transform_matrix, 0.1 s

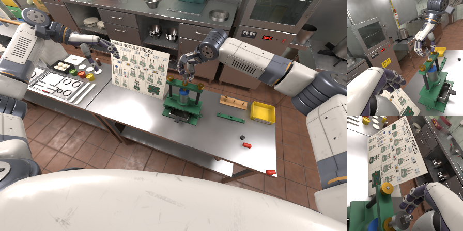R 621 29 1068, 0 0 -100, 75 66 0, 44, tips 13 17 124, 24 76 125, 6 76 126, -10 41 59, -22 40 53. L 567 375 1143, -15 -42 -90, -59 76 -26, 90, tips 15 6 124, 20 -99 125, 4 -99 125, -12 -99 121, -28 -99 105. Base. Head 9 58. Camera 118 10 1506, 52 8 -85, 16 -99 0
right matrix: -0.664 0.747 -0.001 0.621 0.747 0.664 -0.004 0.029 -0.002 -0.003 -1.000 1.068; gripper: 0.044; thumb: 0.013 0.017 0.124; index: 0.024 0.076 0.125; middle: 0.006 0.076 0.126; ring: -0.010 0.041 0.059; little: -0.022 0.040 0.053
left matrix: -0.791 -0.594 -0.145 0.567 -0.494 0.761 -0.420 0.375 0.360 -0.261 -0.896 1.143; gripper: 0.090; thumb: 0.015 0.006 0.124; index: 0.020 -0.099 0.125; middle: 0.004 -0.099 0.125; ring: -0.012 -0.099 0.121; little: -0.028 -0.099 0.105
base: 0.000 0.000 0.000
head: 0.156 1.012

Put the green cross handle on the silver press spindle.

right matrix: -0.665 0.747 -0.001 0.621 0.747 0.665 -0.004 0.030 -0.002 -0.003 -1.000 1.068; thumb: 0.015 0.017 0.124; ring: -0.010 0.039 0.063; little: -0.022 0.040 0.056
left matrix: -0.791 -0.594 -0.145 0.567 -0.494 0.761 -0.421 0.375 0.360 -0.261 -0.895 1.143; index: 0.021 -0.100 0.125
head: 0.155 1.011
